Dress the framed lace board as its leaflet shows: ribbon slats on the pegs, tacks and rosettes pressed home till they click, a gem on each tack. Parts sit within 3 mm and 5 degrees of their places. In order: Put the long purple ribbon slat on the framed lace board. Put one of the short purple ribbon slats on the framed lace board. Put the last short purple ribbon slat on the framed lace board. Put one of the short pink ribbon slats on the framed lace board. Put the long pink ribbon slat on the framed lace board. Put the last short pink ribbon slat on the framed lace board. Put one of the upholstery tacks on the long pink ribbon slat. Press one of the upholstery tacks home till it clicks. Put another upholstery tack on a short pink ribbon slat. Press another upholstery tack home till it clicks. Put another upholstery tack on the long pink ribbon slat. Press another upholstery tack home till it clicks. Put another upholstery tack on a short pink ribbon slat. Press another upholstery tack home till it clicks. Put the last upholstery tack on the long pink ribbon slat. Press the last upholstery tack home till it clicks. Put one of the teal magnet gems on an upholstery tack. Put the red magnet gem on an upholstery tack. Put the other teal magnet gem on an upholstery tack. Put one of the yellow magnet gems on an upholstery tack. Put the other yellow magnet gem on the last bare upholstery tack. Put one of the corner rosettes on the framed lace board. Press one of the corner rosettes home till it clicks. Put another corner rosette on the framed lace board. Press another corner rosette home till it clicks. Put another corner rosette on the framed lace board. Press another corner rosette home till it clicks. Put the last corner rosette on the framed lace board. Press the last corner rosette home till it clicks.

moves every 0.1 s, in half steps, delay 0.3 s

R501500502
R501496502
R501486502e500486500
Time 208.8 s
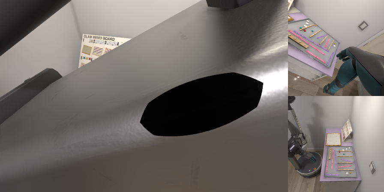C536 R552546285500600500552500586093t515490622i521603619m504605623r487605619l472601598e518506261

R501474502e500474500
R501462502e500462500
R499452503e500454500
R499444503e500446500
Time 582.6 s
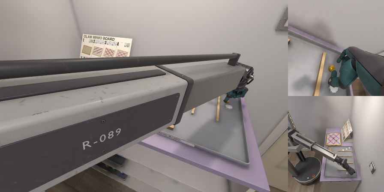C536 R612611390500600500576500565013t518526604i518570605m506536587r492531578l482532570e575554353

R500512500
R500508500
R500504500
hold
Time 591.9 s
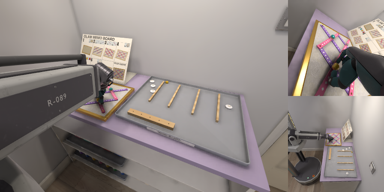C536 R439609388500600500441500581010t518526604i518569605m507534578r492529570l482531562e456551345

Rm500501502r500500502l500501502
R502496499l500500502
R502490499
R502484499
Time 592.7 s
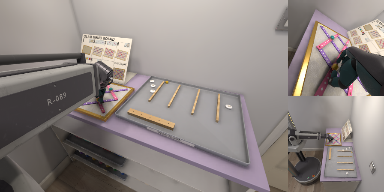C536 R439608388500600500441500581012t517526604i518569605m507536587r491531579l482532570e456550344

R502494499
hold
Rt501502500i500498500
Rt500505500i500495499
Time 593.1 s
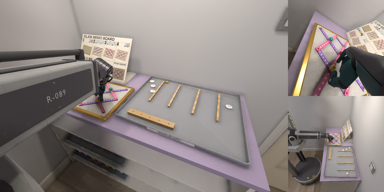C536 R439605388500600500441500581012t517526604i518569605m507536587r491531579l482532570e456547344

hold
Ri501495499
Rt500502500i500495499
Ri500496499
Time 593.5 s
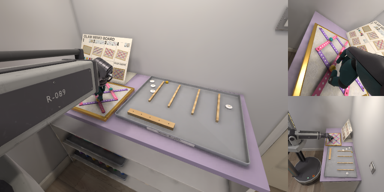C536 R439604388500600500441500581008t517529604i518566605m507536587r491531579l482532570e456547344

Rt500502500i500496499
Rt500503500i500496500
Rt500504500
Rt500504500i500498500
Rt500504500
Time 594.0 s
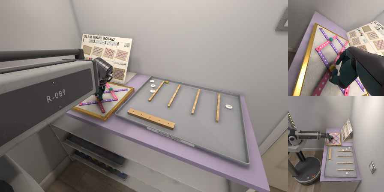C536 R439604388500600500441500581002t517532604i519561604m507536587r491531579l482532570e456547344

hold
Rt501502498i501496498m500499499r500500498l500500499
Rt500499500i500499500m499500500r500500499l500501500
Rt500500499i500499499
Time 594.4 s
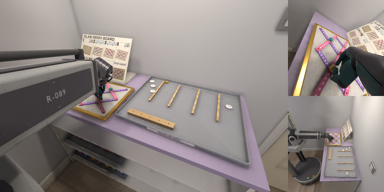C536 R439604388500600500441500581000t517536604i519558604m507536587r491531579l482532570e456547344

Rt500500501i500502501
hold
Rt500501501
R503502501
hold
R502504499
R502506499
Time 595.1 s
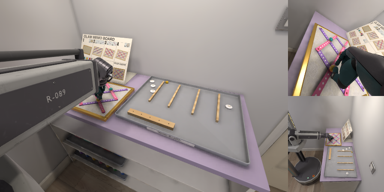C536 R439604388500600500441500581000t517538604i520557604m506536587r491531578l482533570e456547344

R503508501
R503508501
R503506501
R503504501
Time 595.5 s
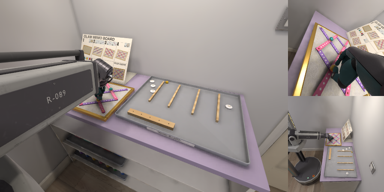C536 R439606388500600500441500581000t517539604i520557604m506536587r491531578l482533570e456548344

R503504503
R501504504t500499501
R501504502i499500500
R499504498t500498502
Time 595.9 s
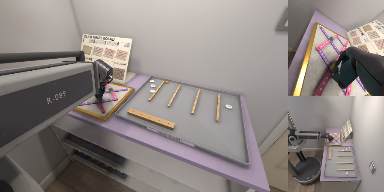C536 R439606388500600500441500581000t517540603i520557604m506536587r491531578l482533570e456549344

hold
R501504497t501498502
R503504497
R506504498
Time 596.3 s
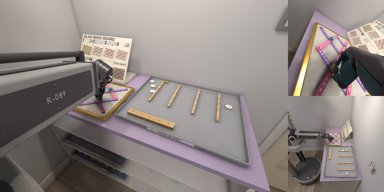C536 R439606388500600500441500581000t517539604i519557604m506536587r491531578l482533570e455549344

R506504500
R507504502
R506504504t500498502
R504504505
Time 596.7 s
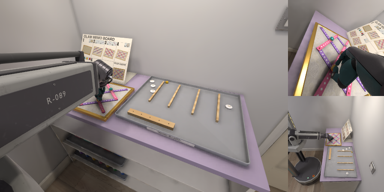C536 R439606388500600500441500581000t518539603i519558604m506536587r491531578l482533570e455549344

R501504504
R500504500t500499501
hold
R501498497t500499502
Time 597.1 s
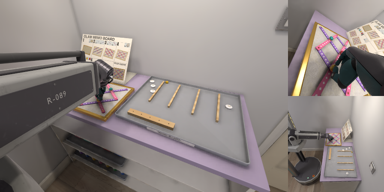C536 R439606389500600500441500581000t518539603i519557604m506536587r491531578l482533570e456549345

R502492499t500496502i500502500
R502486499t499492502i499505501
R503484501t500491501i499508501
Rt500491499i499510501
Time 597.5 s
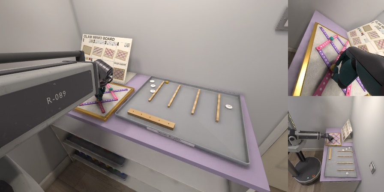C536 R439606388500600500441500581000t518538604i519557604m506536587r491531578l482533570e456549344

Rt500494499
R502500499
hold
hold
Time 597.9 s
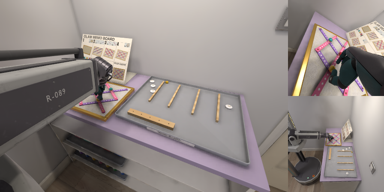C536 R439604388500600500441500581008t518528605i518567605m506536587r491531578l482533570e456547344

Ri499500500
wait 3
R503494501
R503484501
R503466501
R503454503498500501500
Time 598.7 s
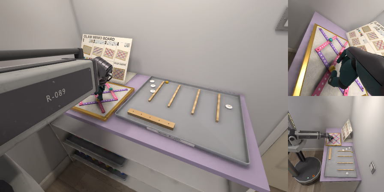C536 R439604388500600500441500581011t517526604i517569605m506536587r491531578l482533570e455547344

R503466503
hold
hold
R502500499
